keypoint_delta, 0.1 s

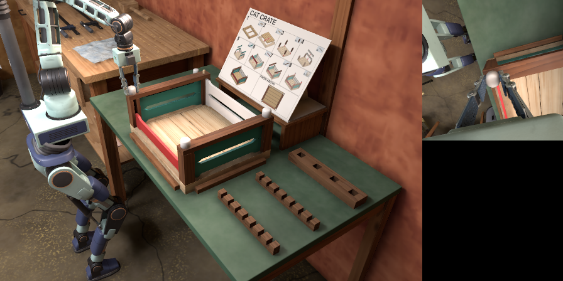R -339 774 1453, 1 100 0, 83 -1 55, 34. Base. Camera 1001, 0 58 81, 100 0 0

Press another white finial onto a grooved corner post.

R500500500529500519472500481 B500500500
